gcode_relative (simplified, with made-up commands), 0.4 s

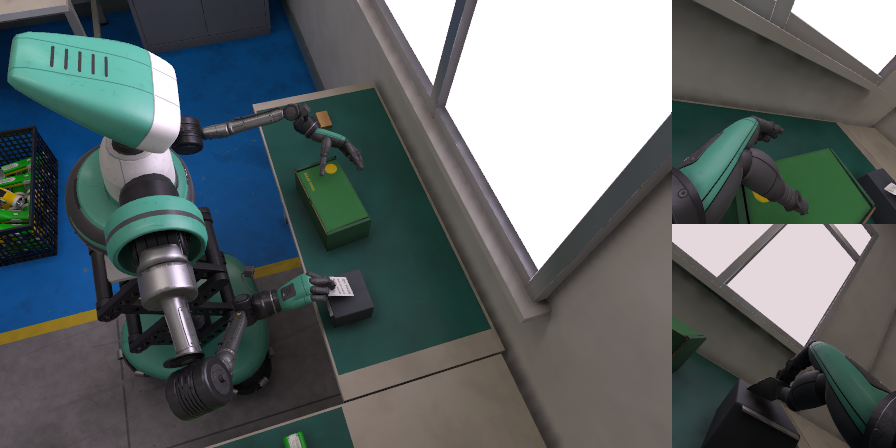R 392 -292 125, 85 -5 -53, 53 -2 85, 0, tips 15 37 125, 23 48 125, 7 50 125, -10 40 61, -21 40 56. L 551 47 128, -8 -88 -47, -100 8 2, 96, tips 15 12 123, 21 -106 124, 4 -107 125, -13 -107 122, -28 -104 102. Base. Camera 180 -801 1323, 21 48 -85, 94 -34 4

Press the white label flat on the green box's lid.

T1 G91 G1 X42.8 Y68.6 Z20.8 A0.1 B1.7 C-1.0 S0.0
T1 M100 (thumb) 0.0 3.2 -1.4
T1 M100 (index) -0.3 -1.6 -0.8
T1 M100 (middle) -0.4 -2.5 -1.5
T1 M100 (ring) 0.1 0.3 -2.9
T1 M100 (little) 0.3 1.5 -2.4
T2 G91 G1 X16.4 Y-13.8 Z10.4 A6.0 B-8.3 C-1.4 S96.0
